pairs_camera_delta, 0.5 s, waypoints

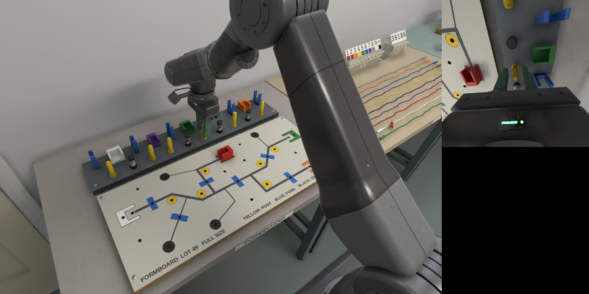R -55 -57 863, -2 72 69, -55 -59 60, 30. Base. Camera 591, 2 -72 -69

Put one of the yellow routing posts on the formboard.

position x=+1 y=-6 z=-6 grip=-30 | base forward=+0 left=+0 turn_left=+0.0
